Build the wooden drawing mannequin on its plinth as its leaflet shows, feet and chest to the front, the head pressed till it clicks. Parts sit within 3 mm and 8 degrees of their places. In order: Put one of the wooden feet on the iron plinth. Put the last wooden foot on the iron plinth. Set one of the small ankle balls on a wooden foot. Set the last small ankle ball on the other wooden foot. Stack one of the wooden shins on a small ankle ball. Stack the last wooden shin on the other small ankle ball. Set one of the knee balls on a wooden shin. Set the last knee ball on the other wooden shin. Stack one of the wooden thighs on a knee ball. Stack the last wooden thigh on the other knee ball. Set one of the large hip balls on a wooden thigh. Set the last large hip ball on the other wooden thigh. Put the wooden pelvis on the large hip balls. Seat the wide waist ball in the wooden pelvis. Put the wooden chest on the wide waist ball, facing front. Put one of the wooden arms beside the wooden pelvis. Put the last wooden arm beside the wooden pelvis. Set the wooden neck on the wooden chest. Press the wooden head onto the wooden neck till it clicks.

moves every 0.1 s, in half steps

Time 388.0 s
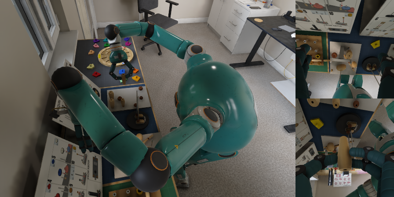C547 R472641416527582450590498544017t500481629i512516630m488515630e503616502 L447629330500600499477501597126t500575645i512426647m488426647e501594284

R562440427501440497500
R562444427503446497500e460466412
R562454431502456499500
R553470444500472500500
R539486460499488498500
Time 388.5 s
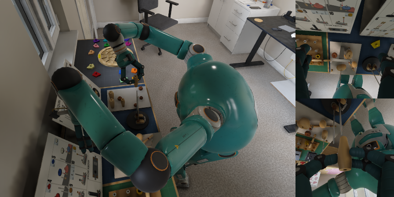C547 R488629398545582466565496576017t500481629i512516630m488515630e493609481 L447629330500600499477501597126t500575645i512426647m488426647e501593284

R520494479
R506500494500500500500
R500500500
R498500501
R498502501
R496508501499500503500
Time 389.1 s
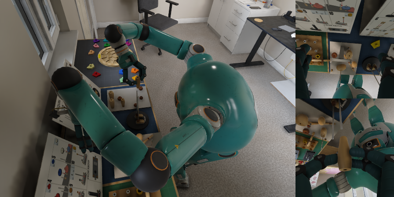C547 R490628397546582466565496576017t500481629i512516630m488515630e493609479 L447629330500600499477501597126t500575645i512426647m488426647e501593284

R492514503499500504500
R492516503499500504500
R496516499
R498514501e502502506
R500514500
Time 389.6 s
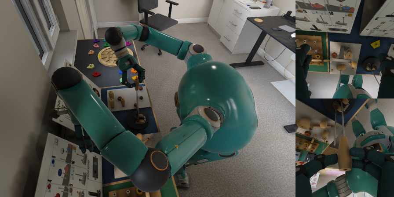C547 R488632397543583466565498576017t500481629i512516630m488515630e493610480 L447629330500600499477501597126t500575645i512426647m488426647e501593284

R500512500
R500510500
R500506500
hold
hold
